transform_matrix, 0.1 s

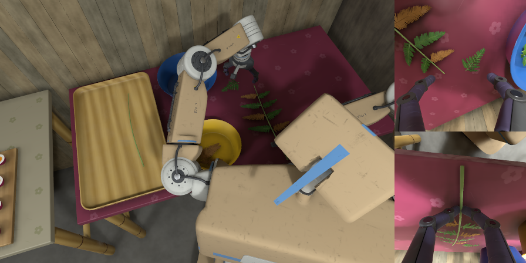R 339 7 17, 35 23 -91, -54 84 0, 0, tips 0 -7 146, 0 9 146. L 557 196 97, 18 -3 -98, 18 98 0, 98, tips 0 59 146, 0 -56 147. Base. Camera -167 151 949, 46 16 -88, 23 -97 -6
right matrix: -0.766 -0.539 0.350 0.339 -0.489 0.842 0.227 0.007 -0.417 0.003 -0.909 0.017; gripper: 0.000; thumb: 0.000 -0.007 0.146; index: 0.000 0.009 0.146
left matrix: -0.967 0.177 0.184 0.557 0.174 0.984 -0.033 0.196 -0.187 0.000 -0.982 0.097; gripper: 0.098; thumb: 0.000 0.059 0.146; index: 0.000 -0.056 0.147
base: 0.000 0.000 0.000

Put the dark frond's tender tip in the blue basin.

right thumb: 0.000 -0.001 0.143; index: 0.000 -0.002 0.141
left matrix: -0.963 0.168 0.209 0.557 0.164 0.986 -0.037 0.197 -0.212 -0.001 -0.977 0.093; gripper: 0.082; thumb: 0.000 0.053 0.146; index: 0.000 -0.044 0.146
